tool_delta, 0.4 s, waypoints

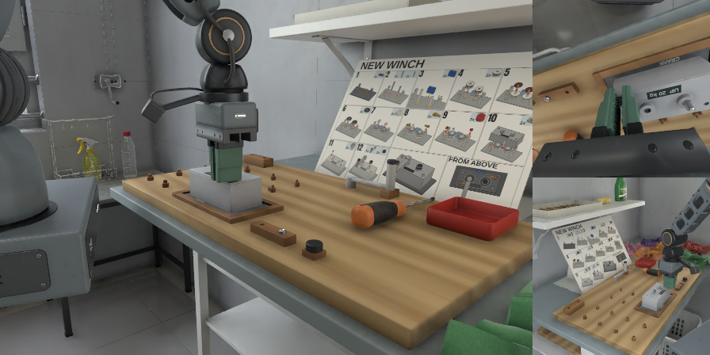R -60 132 580, 0 100 0, -52 0 85, 7. Camera 219, 0 24 97, 100 0 0

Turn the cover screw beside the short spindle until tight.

R497508500499500592510
